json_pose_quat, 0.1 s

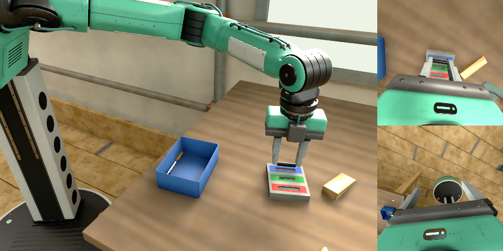R 646 40 1132, 0 0 -100, 0 -100 0, 110. L 339 801 897, 0 0 -100, 25 97 0, 39. Camera 832 563 1313, -84 4 -54, 6 100 -2
{"right": {"position": [0.646, 0.040, 1.132], "rotation": [0.001, 1.000, 0.000, -0.001], "gripper": 0.110}, "left": {"position": [0.339, 0.801, 0.897], "rotation": [0.001, -0.128, -0.992, -0.002], "gripper": 0.039}}

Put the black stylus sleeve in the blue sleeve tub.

{"right": {"rotation": [0.000, 1.000, 0.000, -0.001]}, "left": {"position": [0.339, 0.790, 0.933], "rotation": [0.004, -0.222, -0.975, 0.000], "gripper": 0.029}}
